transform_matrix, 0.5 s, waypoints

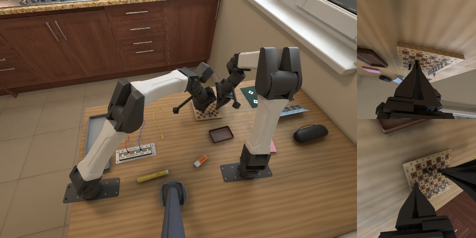R 373 -263 22, -3 43 -90, -1 90 43, 0. L 362 -182 30, 2 -57 -82, 100 3 0, 4. Camera -89 -8 634, 56 -7 -82, -12 -99 0
right matrix: -0.999 -0.006 -0.035 0.373 -0.020 0.903 0.428 -0.263 0.029 0.429 -0.903 0.022; gripper: 0.000
left matrix: -0.021 1.000 0.016 0.362 0.822 0.027 -0.569 -0.182 -0.569 0.001 -0.822 0.030; gripper: 0.004

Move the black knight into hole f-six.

left matrix: -0.021 1.000 0.017 0.362 0.821 0.027 -0.570 -0.182 -0.570 0.002 -0.822 0.030; gripper: 0.024
